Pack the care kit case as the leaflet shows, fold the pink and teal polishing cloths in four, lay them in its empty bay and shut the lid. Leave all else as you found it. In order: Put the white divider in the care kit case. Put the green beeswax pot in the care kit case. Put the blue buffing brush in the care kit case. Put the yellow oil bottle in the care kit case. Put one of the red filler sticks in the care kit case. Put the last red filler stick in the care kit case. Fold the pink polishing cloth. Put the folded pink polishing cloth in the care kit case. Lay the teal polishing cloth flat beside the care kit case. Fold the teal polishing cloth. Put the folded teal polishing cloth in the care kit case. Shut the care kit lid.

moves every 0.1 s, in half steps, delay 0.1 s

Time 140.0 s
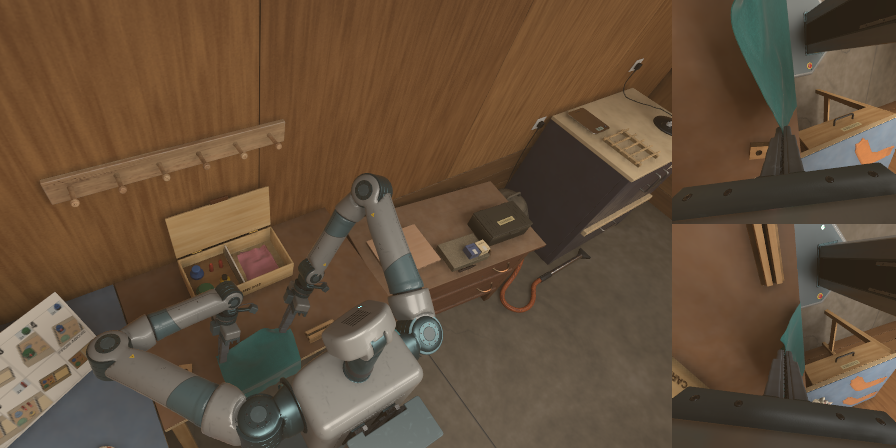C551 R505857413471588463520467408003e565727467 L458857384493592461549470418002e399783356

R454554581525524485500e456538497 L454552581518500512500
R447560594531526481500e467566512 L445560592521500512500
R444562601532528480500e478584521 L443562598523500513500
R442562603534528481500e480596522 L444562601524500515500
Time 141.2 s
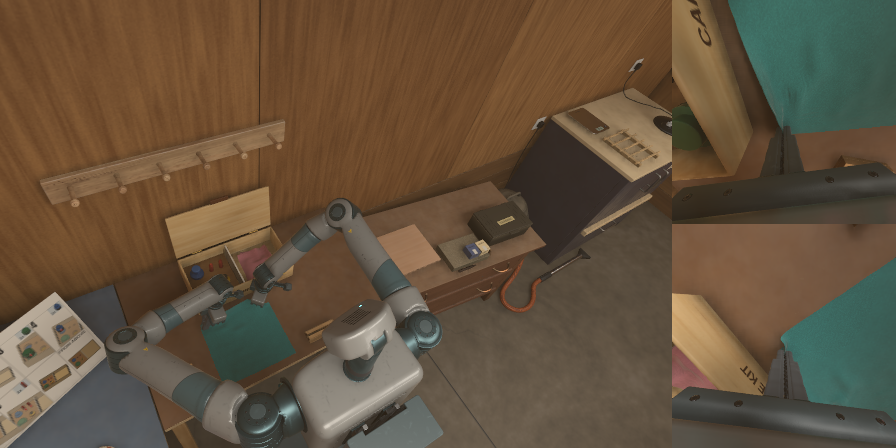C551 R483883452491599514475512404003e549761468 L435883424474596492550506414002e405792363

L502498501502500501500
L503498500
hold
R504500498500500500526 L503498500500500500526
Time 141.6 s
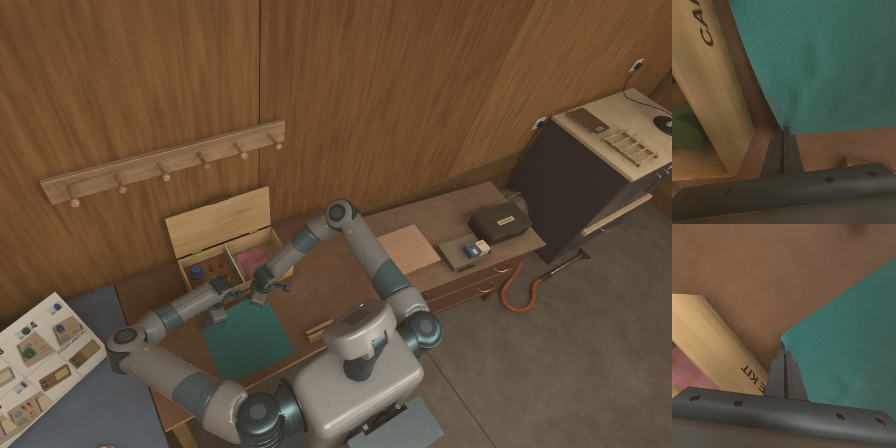C551 R483883452491598515474512404003e548761468 L435883424474596492550507414002e405792363

Re503514503
R502498501e512518507 L500498500
R500496510e515526510 L495496503
R501488521e521518512 L485490509
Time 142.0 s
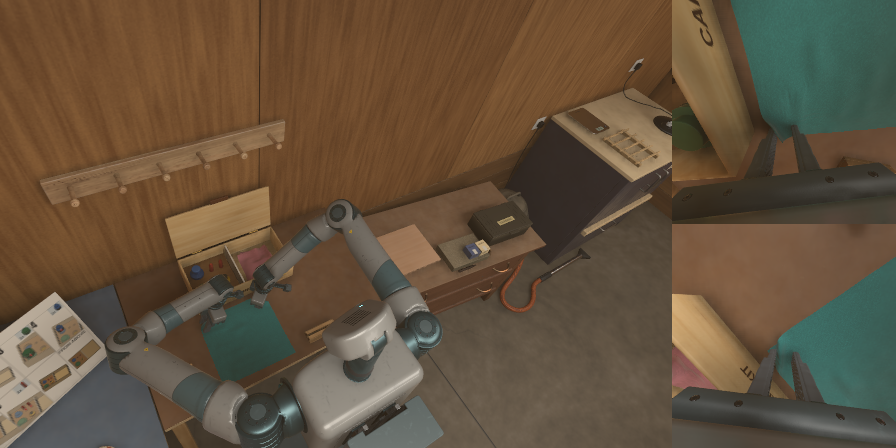C551 R483883452491598515474512404029e549762469 L435883424474596492550507414028e405793363

R502472530 L477478515
R507458526500496500500 L477464512
R517442498497480497500 L491442495501500496500
R532442464495464493500 L511436468502500491500
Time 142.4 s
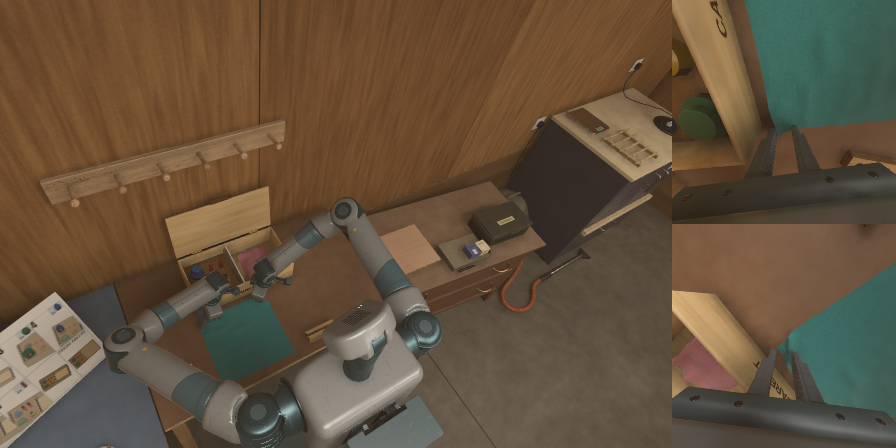C551 R483878457491598515476512404029e553762471 L431879426474596492550507414028e404791363

R544460430493446489500 L535452435505500484500
R551480412492434488500e507476501 L551476412508500478500
R556494406490428487500e501488498 L558492400507500475500
R555498411490430487500e497488497 L560498401506500474500
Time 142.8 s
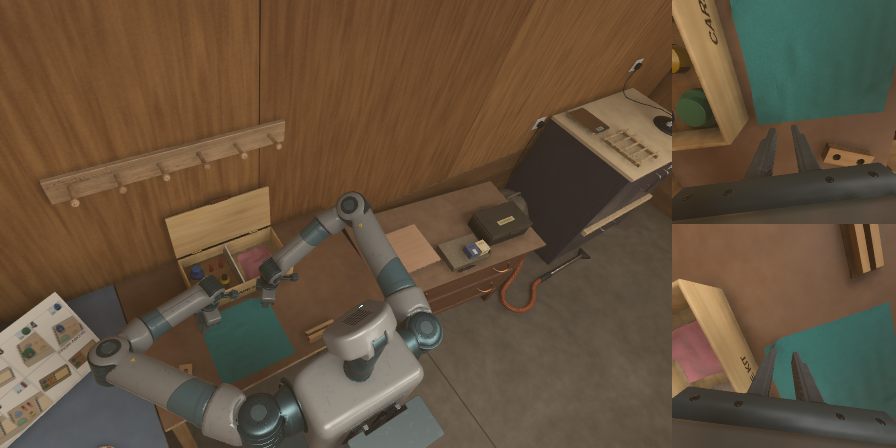C551 R490872446493599508508509401029e556756471 L436872416484599496551505414028e399788354

R551500418490436487500 L555500411505500475500
R546500431492446488500 L547498427504500480500
R533500450494462492500 L534498448504500485500
R522498466495476493500 L522498466502500491500
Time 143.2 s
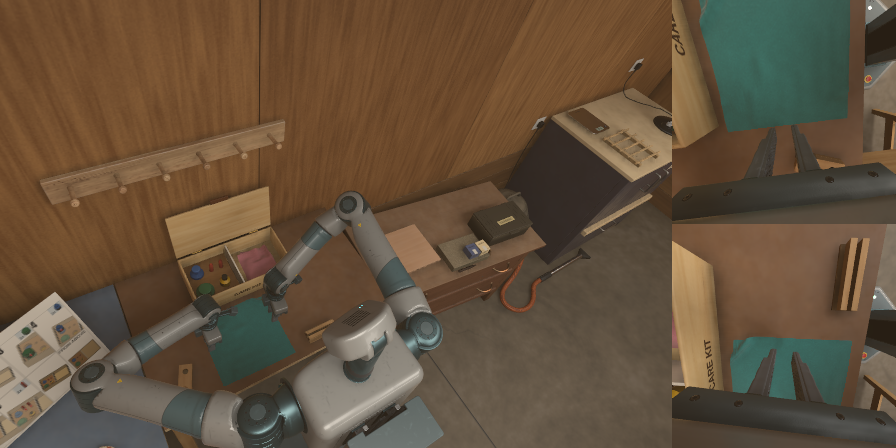C551 R498872432498600502544502410029e555754471 L445872401497600499551501414028e394789338

R512498482497488497500 L513498484
hold
hold
L503498497
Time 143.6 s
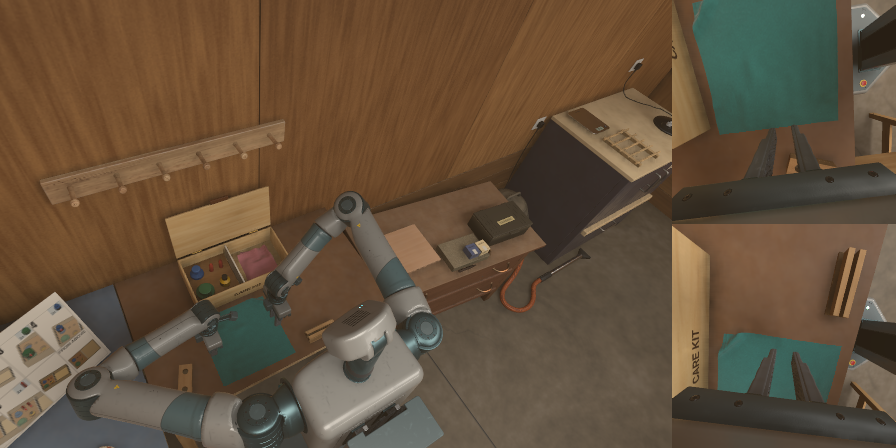C551 R500872429500600500551500414029e554754470 L447872398500600500551500414028e393789334

hold
R503498500500500500511 L501498498500500500512
R504506501500502500500 L503506503500502500500
R507518501 L505518509500504500500
R509536502500506500500 L509534515500506500500
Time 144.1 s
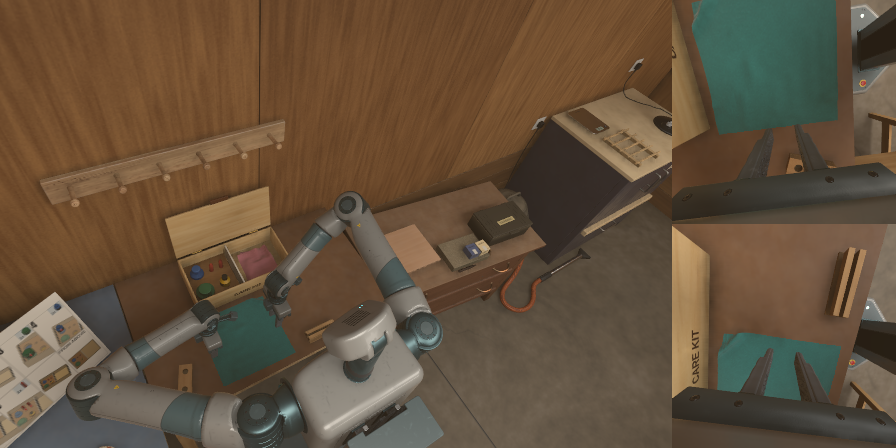C551 R500872429500600500551500414040e555754470 L447872398500600500551500414040e393789334

R509548502500508500500 L510546519500508500500e510520526
R507552501 L510550516
R506546499 L505546509
R504538498e502546504 L503538503
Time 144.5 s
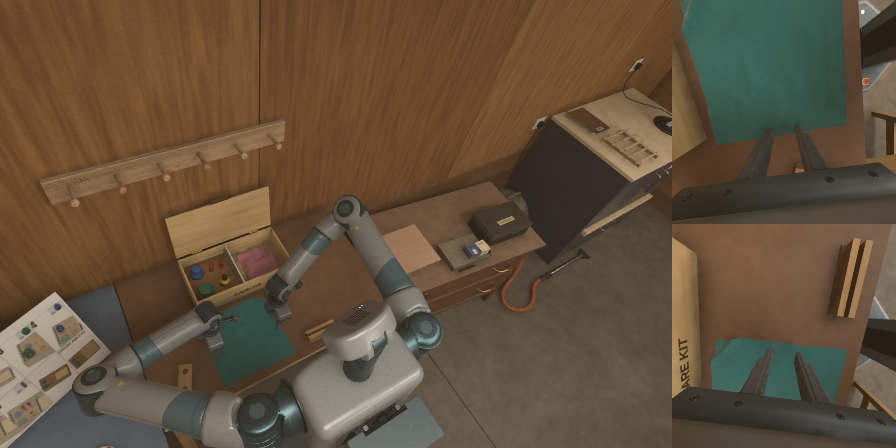C551 R501879430500600500547500412040e554760471 L448879401500600500547500412040e395793338

R503530500e509552508 L503532500
R503520500e514544509 L503520500
R503510500e507526503
hold
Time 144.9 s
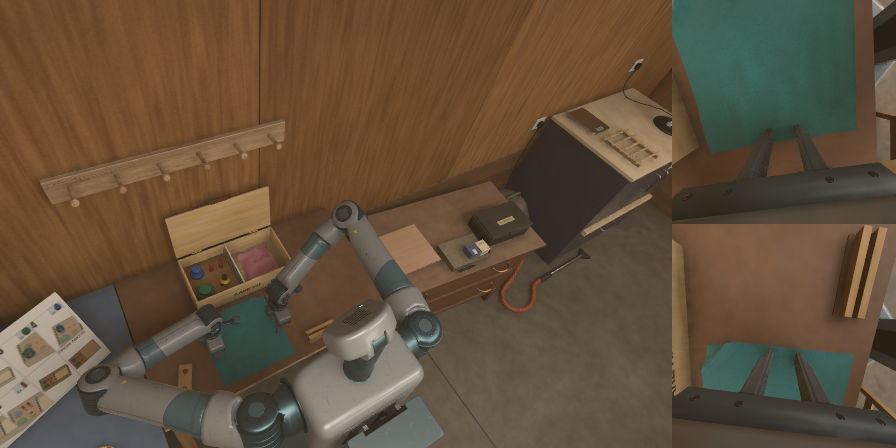C551 R501885430500600500547500412040e555768472 L448885401500600500547500412040e396795338

hold
hold
R503506500500500500492 L503506500500500500492
hold
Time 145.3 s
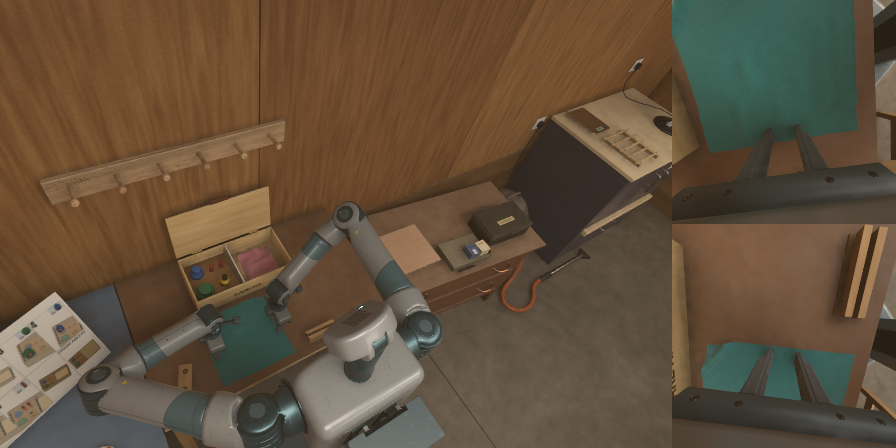C551 R501885430500600500547500412036e555768472 L448885401500600500547500412040e396796338

R503506500500500500492 L503506500500500500492
L501506498500500500492
R503506500500500500492 L501506498500500500492
L501506498500500500492
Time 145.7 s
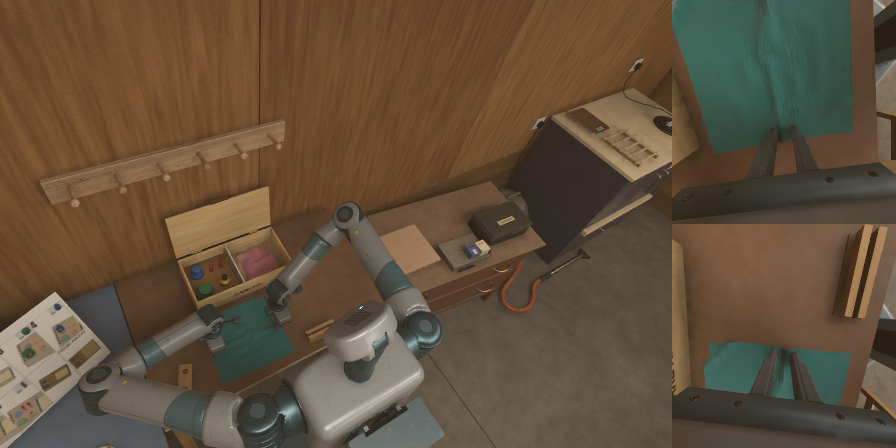C551 R501885430500600500547500412018e555768472 L448885402499600500547500412021e396796339

R503506500500500500493 L503506497500500500492
L503506497500500500492
R503506500500500500496 L503506497498500499495
L503506497498500499496
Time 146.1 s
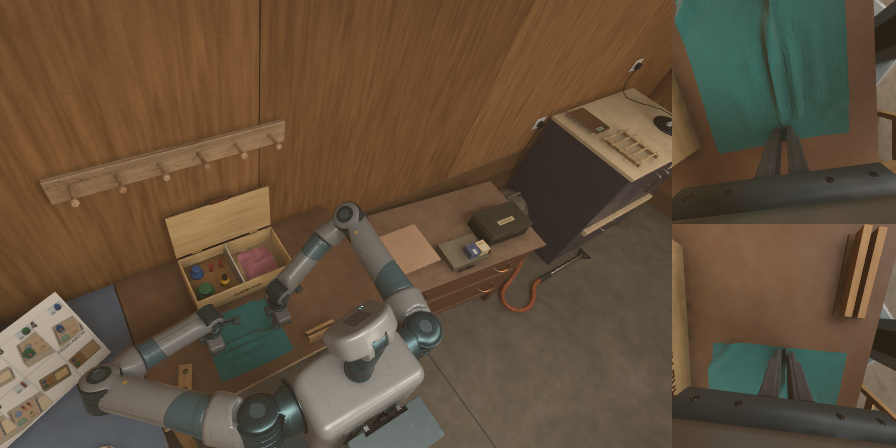C551 R501885430500600500547500412011e555768472 L448885402499600501547501412010e396796339

R503506500500500500497
L501506496500500500497
hold
hold
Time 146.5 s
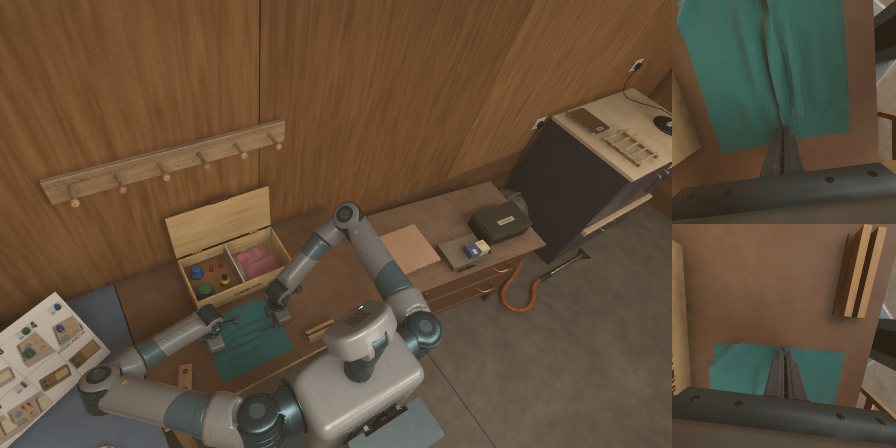C551 R501885429500600500547500412003e555768472 L448885402500600501547501411002e396796339

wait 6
R503492500 L502492494
R504474498497500500500 L503474493497500497500
R508442494496502499500 L508440491495500496500
R511410486493502497500 L510408488493500497500
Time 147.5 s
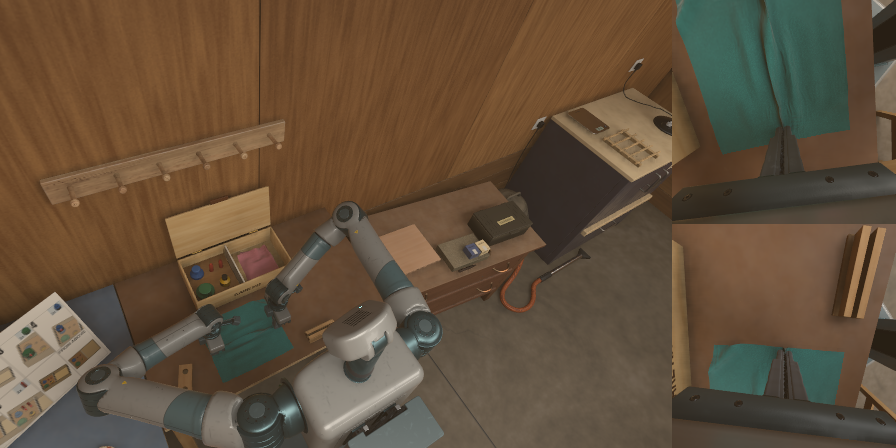C551 R501884429500600500547500412003e555768472 L448884401500600500547500412002e396795338

R517390473491500495500e519426502 L517388473488500496500
R526384459488498493500e518424500 L525384456485500493500
R535392438484498492500e521432499 L536392434480498489500
R546406419480498489500 L547408414477498487500
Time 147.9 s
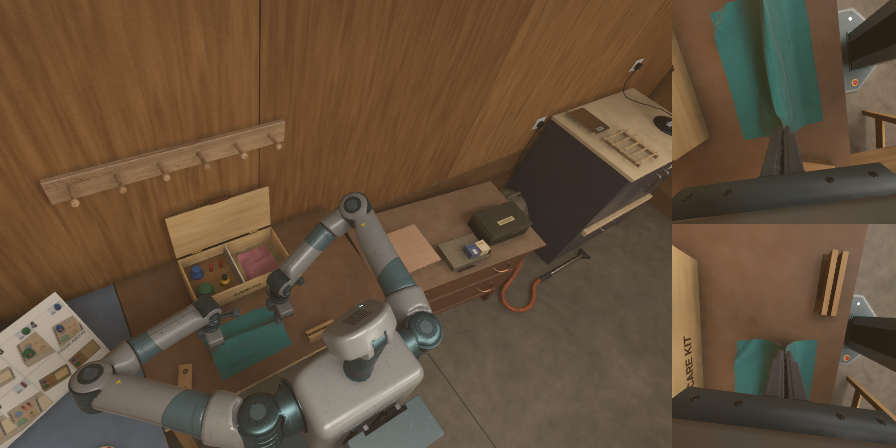C551 R503868426503600495547495412003e559756473 L450867398503600495547494412002e394787337

R554424402477496487500 L555426398474498487500
R560438392477496487500 L561440387474496487500e494476479
R562450386476496485500 L563450381473496486500e495482478
R562460386477496487500 L565460382473496486500e493488477
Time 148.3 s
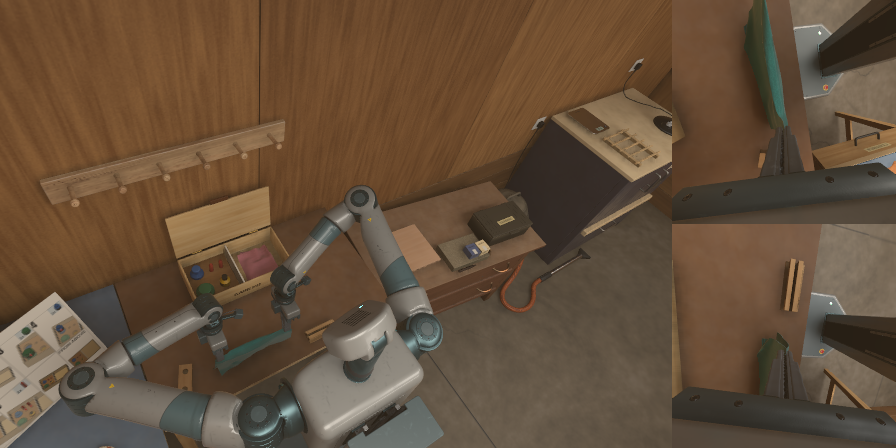C551 R511853411509598484547481414003e561749472 L458853382510598483547480414002e392781334

R553490404482496490500 L557486395478496490500
R542524426488496496500 L548514413485496493500
R526560459496498499500 L531552446494498498500
R509582486503500503500e469556493 L515576479503498503500
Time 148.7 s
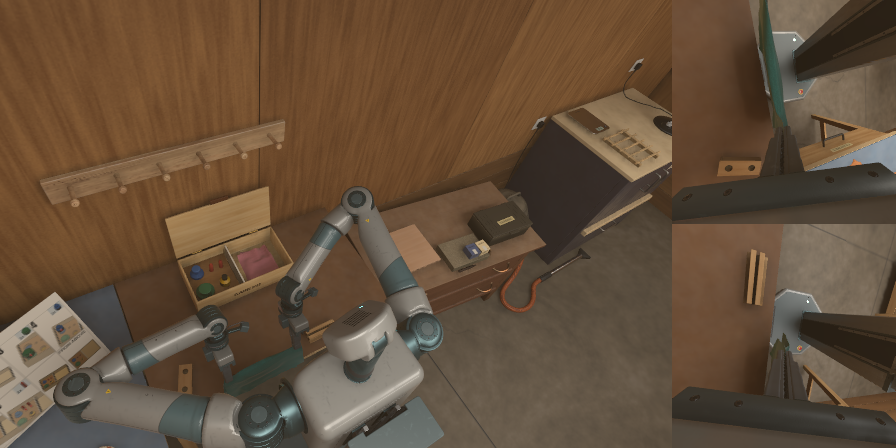C551 R520850394515595474548470418003e558750471 L468850364517594471547467418002e391780330

R488586521512500507500e474544494 L492588516512500507500
R470580553518500512500e482532493 L475584547521500512500
R453564583526500516500e491514498 L455570577526500516500
R442552603529500518500e499502502 L445554599532500518500
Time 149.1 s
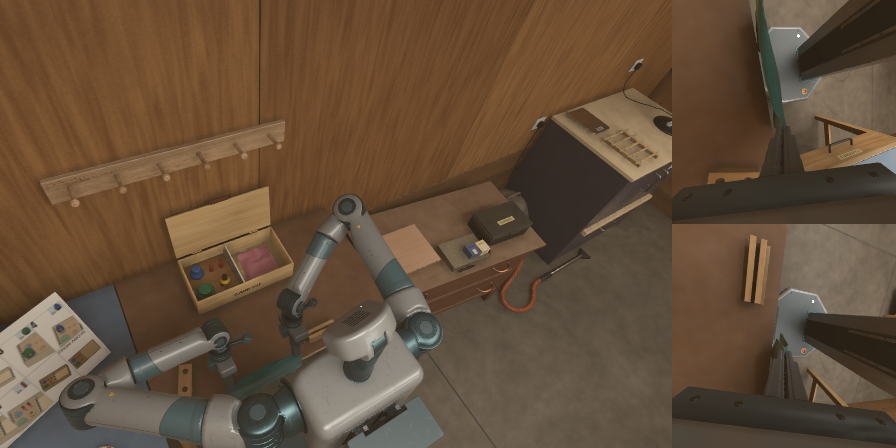C551 R519864395513597478549475417003e553758470 L467864364514596475549472417002e392788328

R438542614532500518500e497500497 L436542613533500519500
R434538616532500518500e497498500 L432538618533500519500
R434536616532500518500e496504499 L431538619533500519500
R432532618530500520500e493506497 L430534621535500521500
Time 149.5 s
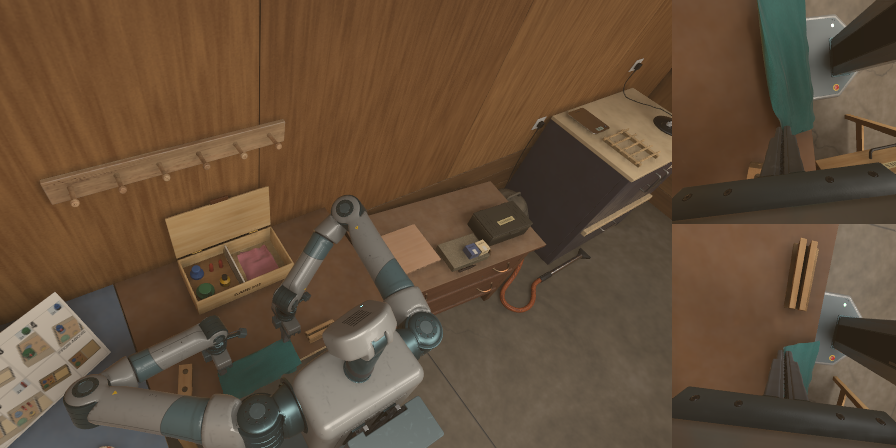C551 R508873413503600495550494414003e553759470 L457873382504600493551491414002e393791330

R434536616530500520500 L431536619535500521500
R435534615530500520500 L434534616535500521500
R442530603527500517500e506548505 L440528606529500518500
R452524587523500513500e514554509 L448522589524500515500
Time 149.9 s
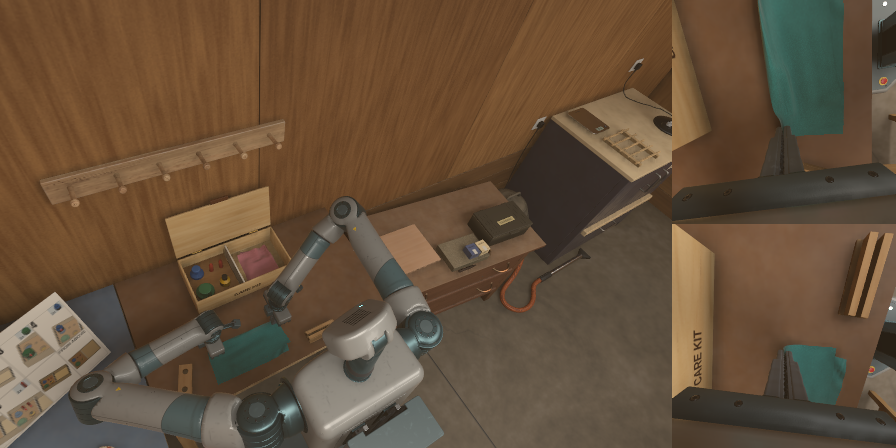C551 R496879433493599512550514415003e552761470 L445879402493599511550513415002e394793333

R465516565515500510500e511542506 L463516568518500510500e506510521
R476508545511500506500 L475508547e504504514
R487502526 L487502526e504498511
L494500511503500503500
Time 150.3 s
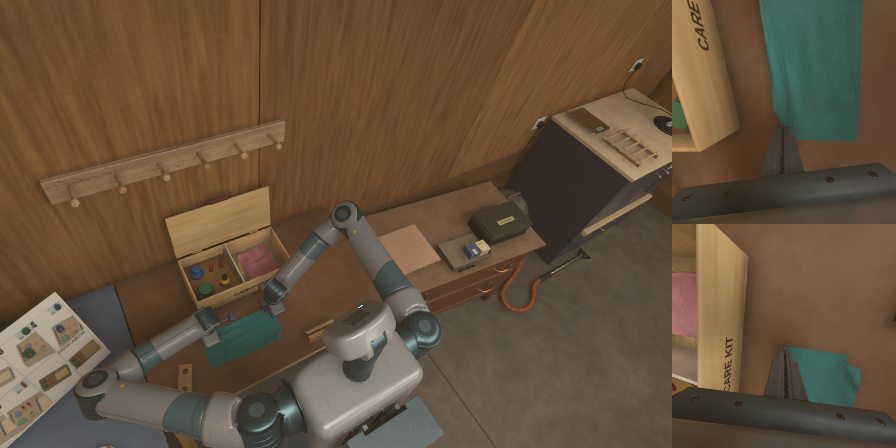C551 R489883446487597522549526417003e554767471 L437883415487597522549526417002e395796336

R499500502502500501500
hold
hold
hold
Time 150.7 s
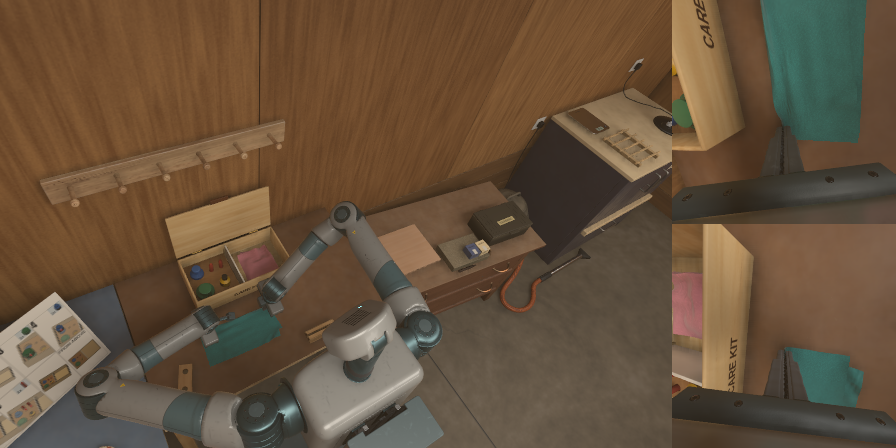C551 R488883448486596524549527417003e553767471 L436883417486596524549527417002e395796336

R504498498500500500524 L503498500500500500524
R503498500 L502498501
R497498510 L497498510
R490496522 L490496518
R485484534 L480482530
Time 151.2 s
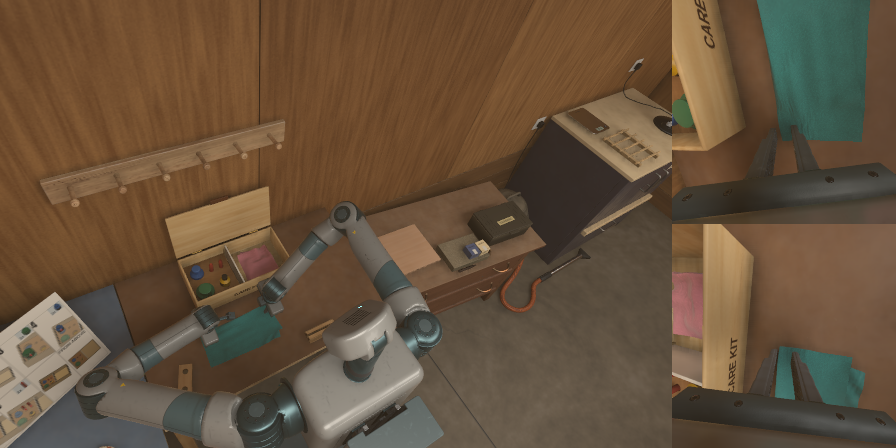C551 R488883448486596524549527417027e553767471 L436883417486596523549527417026e396796337

R484468539500498500500 L479468532500498500500
R484448529498482496500 L493446515501482496500
R488436511494464492500 L517434485503464493500
R486448491491440485500 L548444457506440487500
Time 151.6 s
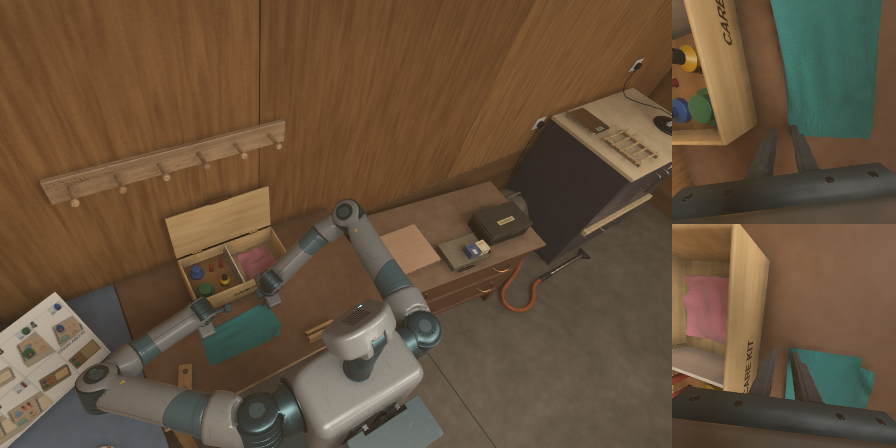C551 R485879454487596523551527418027e555764472 L433879422486596523551527418026e395793338

R483468476490422481500 L573466436507422482500
R480488468486410479500 L587484429508412478500e507532498
R477494468486406479500 L591492430509408476500
R475496464486404479500 L596496442512406476500
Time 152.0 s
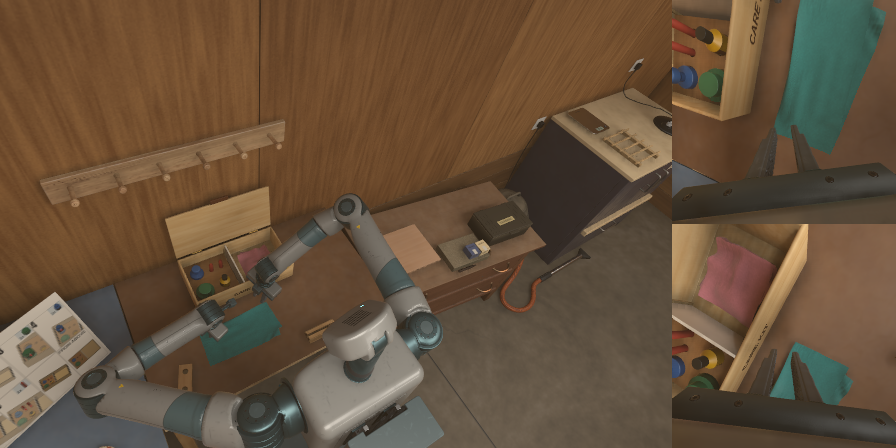C551 R482872451489599512582516444027e554758471 L443872413486597521581523447026e395795337

R469498459490402481500 L602498457513406477500
R453500447491402485500e438526468 L607502479518406478500
R441502436496404489500 L606506496521408481500
R433504430499412494500 L598508510521416484500
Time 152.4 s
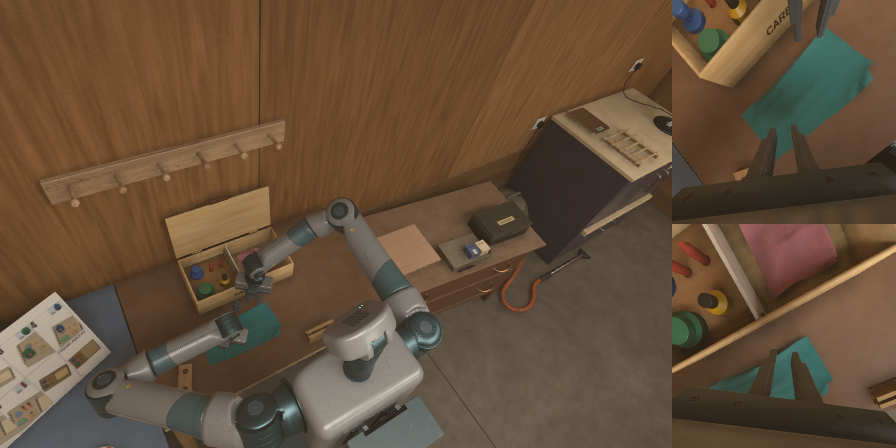C551 R476872445497600501600503497027e547761467 L459871405488597522599513499026e399806340

R435502434500424497500 L587508514519428487500
R451502450500442500500 L565504512515446491500e552558550
R467500465499462502500 L545502508509464495500e536538535
R485500483500480503500 L525500505505482497500
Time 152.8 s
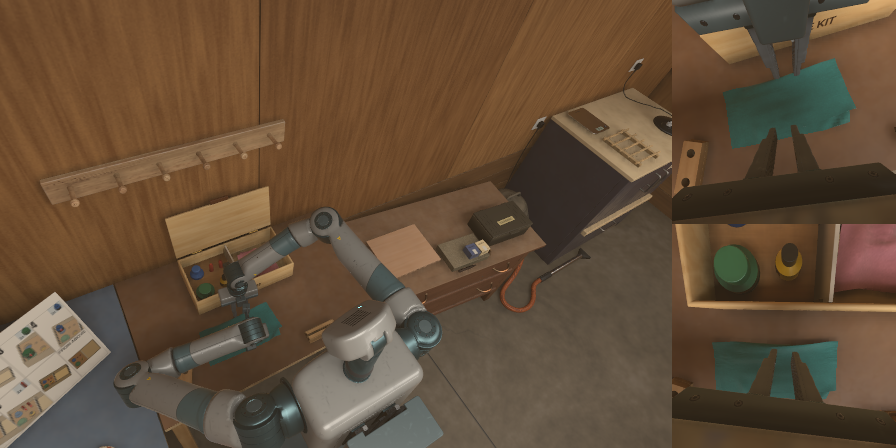C551 R465873434501600500590500543027e535765460 L474873407485595527590502543026e410820351

hold
R500498497
hold
R503498500500500500500
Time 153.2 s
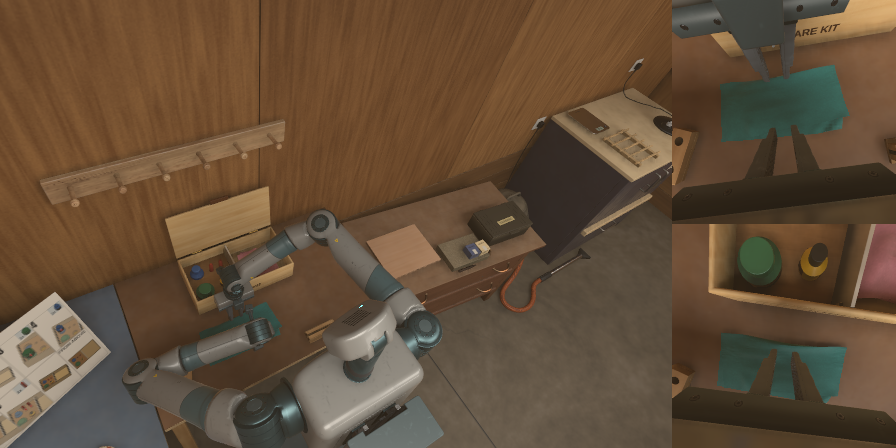C551 R463873432500600500586500551027e533765458 L477873407484595528586500551026e413823353

R503498500
hold
R502502501500500500518 L503502500502500501518
R502512504 L502510501
R502526507 L503524503
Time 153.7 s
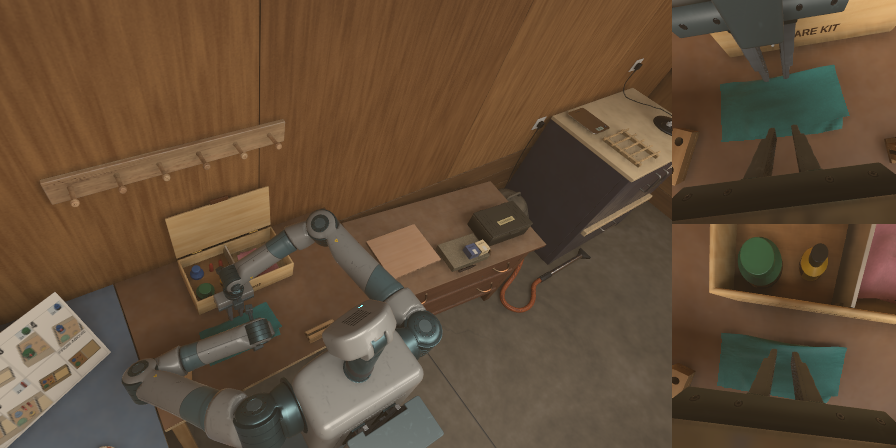C551 R463873432500600500586500551035e533766458 L477873407484595528586500550043e413823353

R500540510 L502538504
R501546508 L502544504
R501544506 L500542503
R502538501 L503534503
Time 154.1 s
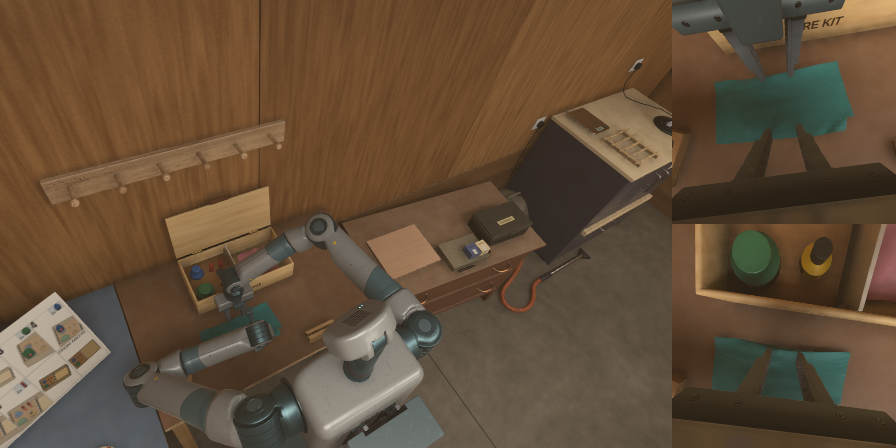C551 R462879433500600500586500551045e533770458 L477879408484595528586500551044e413825351

R502528501 L503526500
R503522500 L503518500
hold
hold
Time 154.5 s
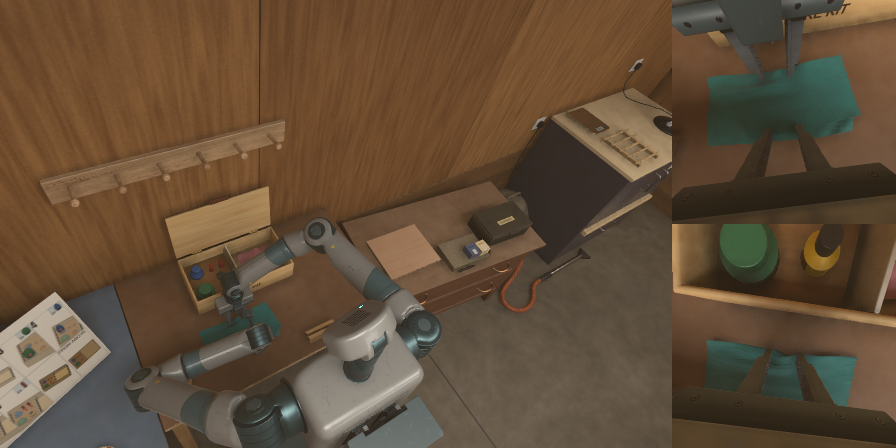C551 R462885433500600500586500551045e532775457 L477884408484594528586500550044e414828349

hold
R503504500500500500492 L503504500500500500492
hold
R503504500500500500492 L503504500500500500492
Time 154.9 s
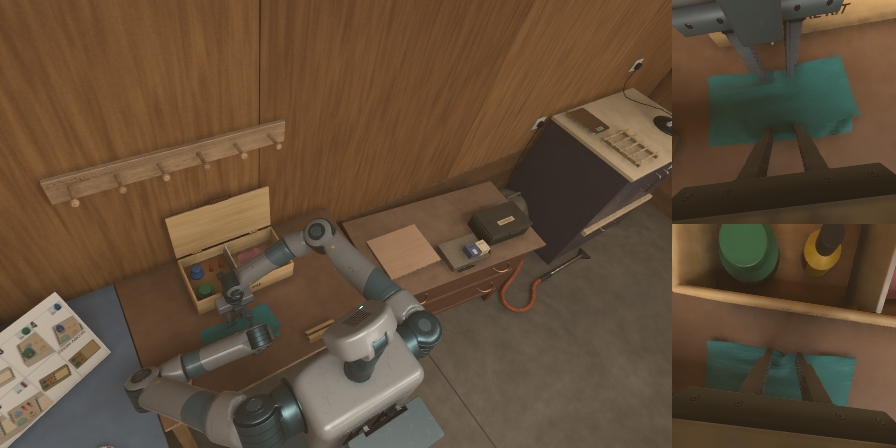C551 R462885433500600500586500551037e532775457 L477884408483594529586500550037e414828349

hold
R503504500500500500492 L501504498498500499492
hold
R503504500500500500492 L501504498499500502492
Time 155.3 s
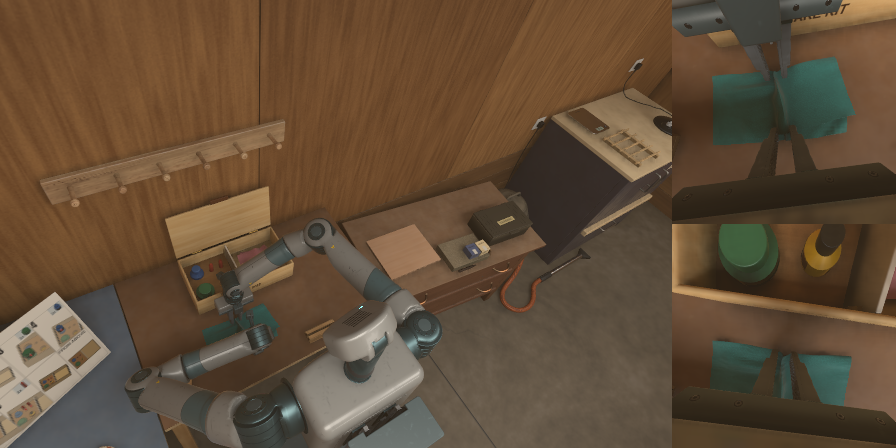C551 R462885433500600500586500551022e532775457 L477884408484594529586500550021e414828349

L501504498499500502500
R503504500500500500494 L503504500500500500494
hold
R503504500502500501497
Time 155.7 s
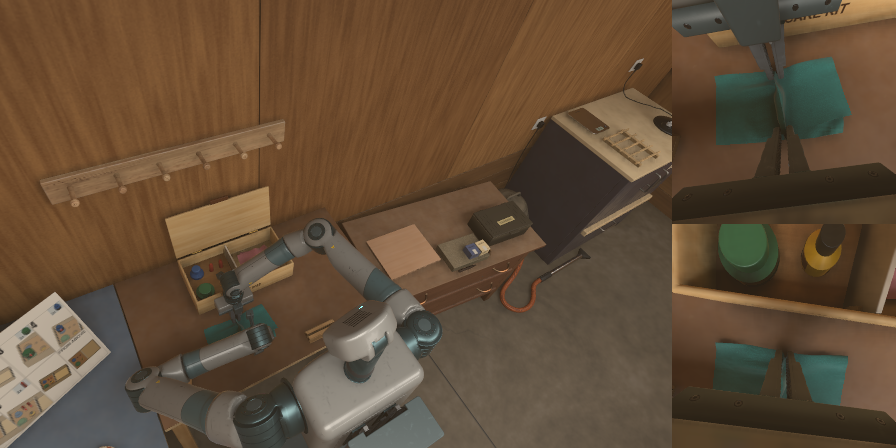C551 R462885433500600500586500551009e532775457 L477884408483594528586500550011e414828349

hold
R503504500500500500497 L501504498499500502496
hold
hold
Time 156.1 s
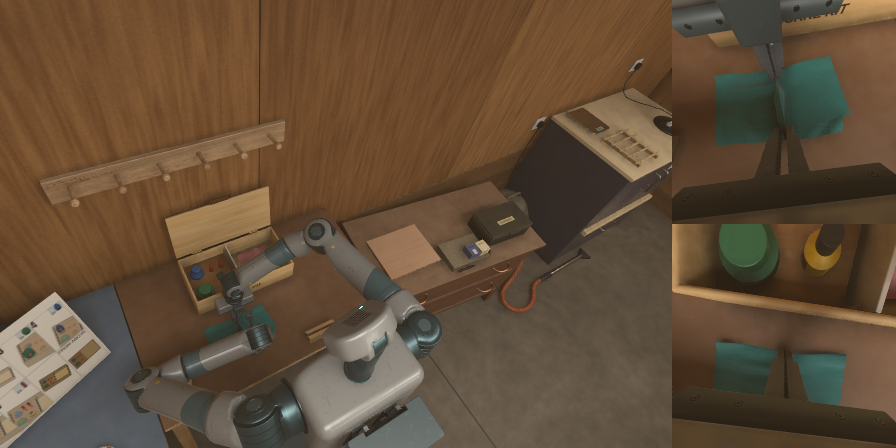C551 R462885433500600500586500551002e532775457 L477884408484594529586500550010e414828349

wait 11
R503498500 L501498498
R503492500 L501492498
R503486500 L503486500
R503480500 L503482500e495486509
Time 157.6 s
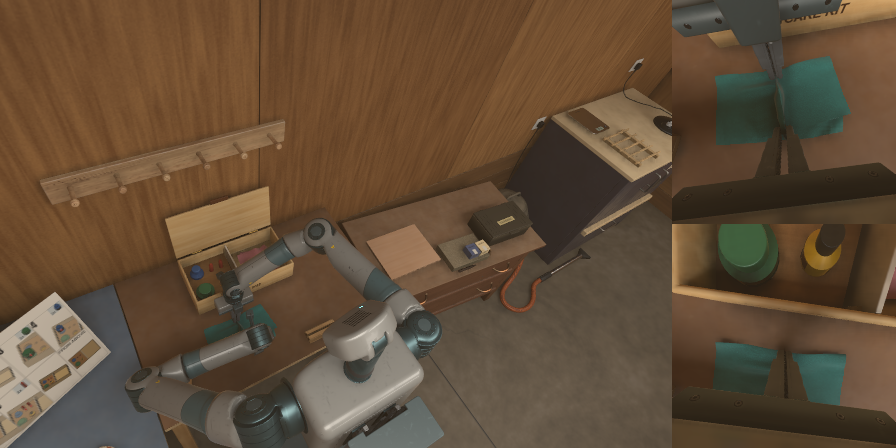C551 R462885433500600499586500551002e532775457 L477884408483594528586500550010e414828349

L504484498
hold
hold
hold
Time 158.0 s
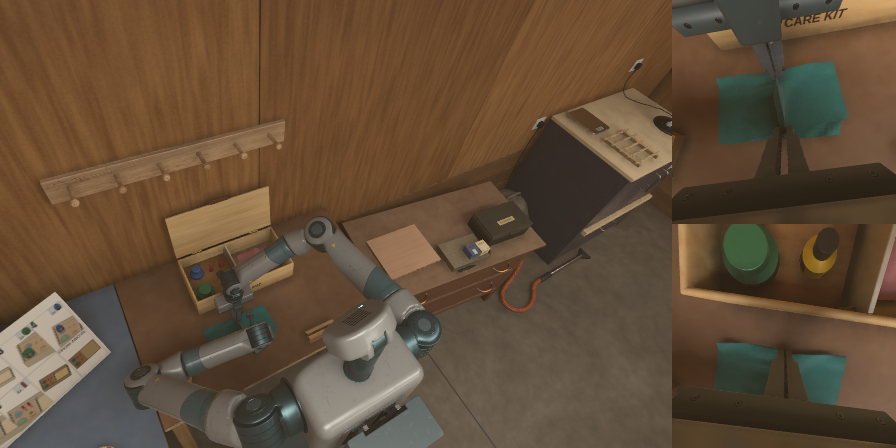C551 R462883434500600500586500551002e532773458 L477882408483594528586500550010e414826351

L503500500500500500526
hold
L503502500
L503504500
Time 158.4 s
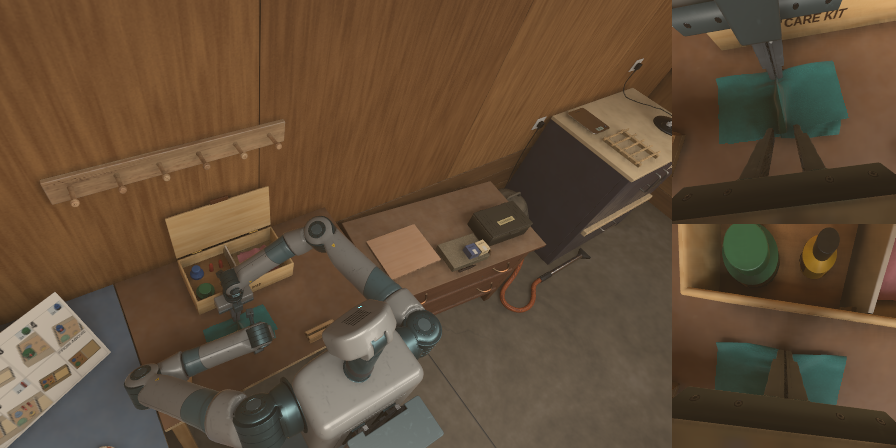C551 R462883434500600500586500551002e532773458 L477882408483595528586500550036e414826351

L501510498
L503512497
L503512497
L504510498
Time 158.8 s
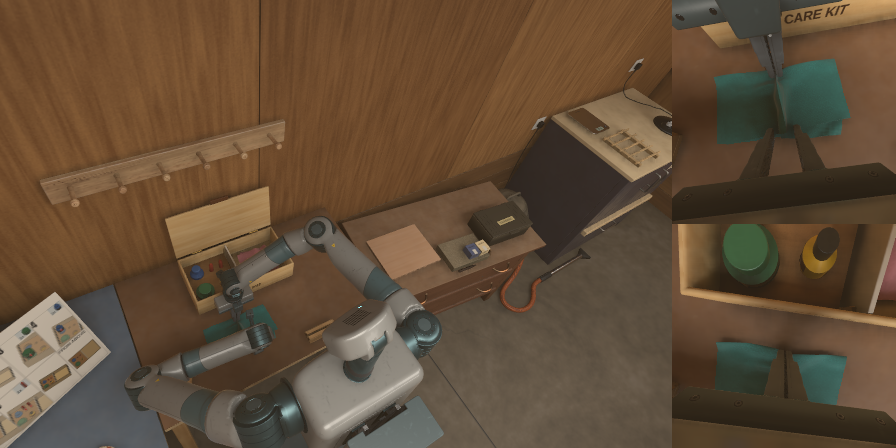C551 R462883434500600500586500551002e532773458 L477884408483595528586500550036e414827350

hold
hold
hold
L503504500500500500490
L503504500500500500490
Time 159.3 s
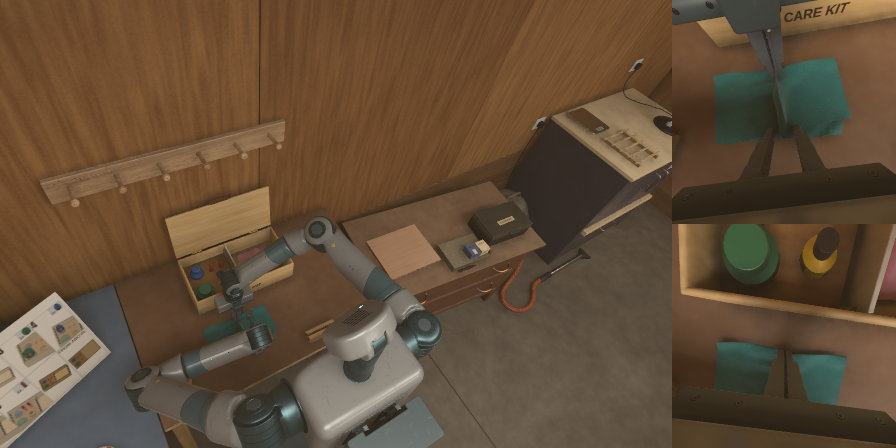C551 R462883434500600500586500551002e532773458 L477884408483594528586500550036e414827349

L501504498499500502490
L500504497499500502490
L500504497499500502490
L500504497499500502492
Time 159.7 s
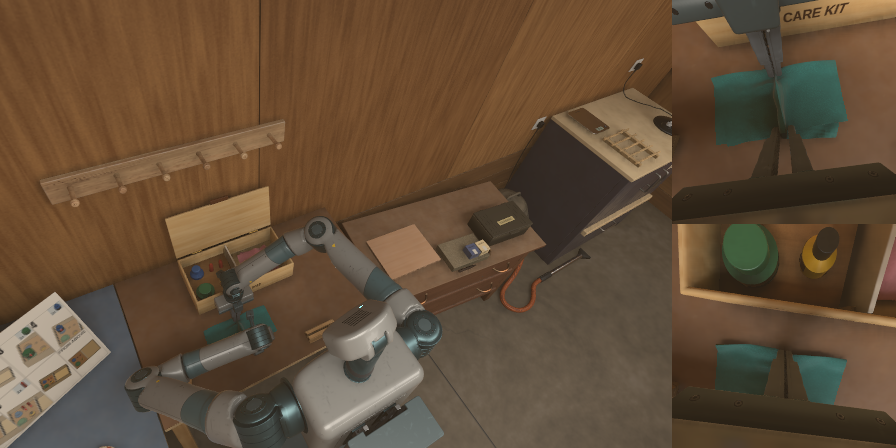C551 R462883434500600500586500551002e532773458 L477884408484594529587500550016e414827349

L501504498499500502494
L501504498
hold
hold
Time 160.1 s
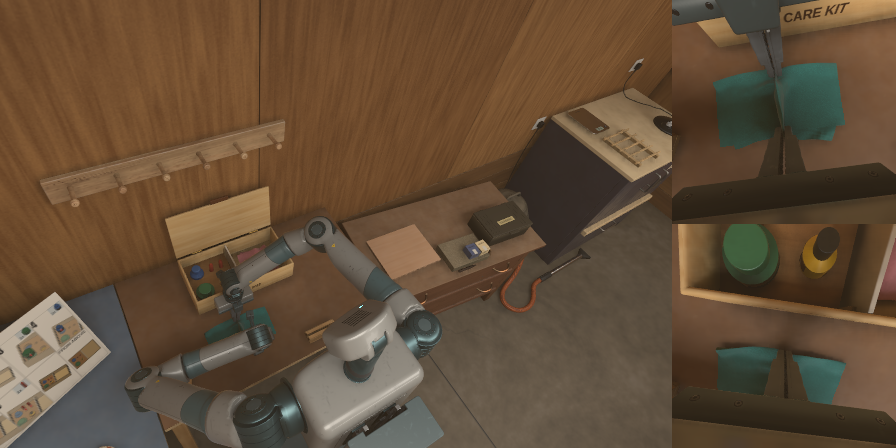C551 R462883433500600500586500551002e532773458 L477884408483594529587500550005e414827349

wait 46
L501504498498500499497
hold
hold
L503504500500500500504
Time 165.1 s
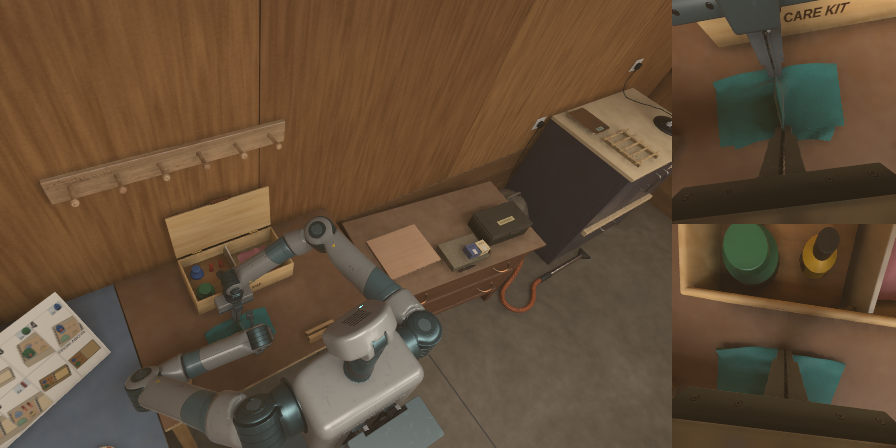C551 R462883434500600500586500551002e532773458 L477884408484594528587500550004e414827349

hold
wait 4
R503486500 L503490500
R502470501 L502474501
R500442503 L500442503
